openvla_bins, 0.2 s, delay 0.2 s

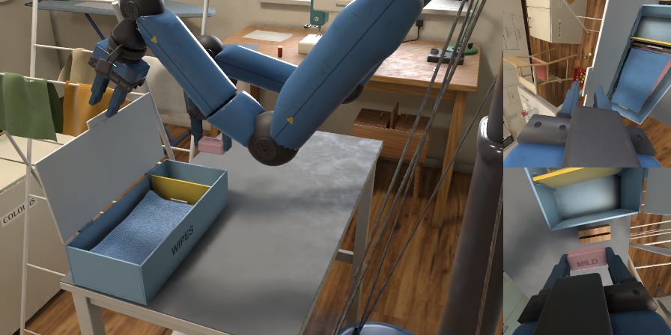R -94 -61 1259, 2 88 48, -93 -16 34, 67. L -288 -125 1017, -45 68 58, 81 58 -5, 30. Base. Camera 679, -1 -88 -48

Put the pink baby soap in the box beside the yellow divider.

113 139 109 128 128 128 167 128 128 128 128 128 128 82 128 128 128
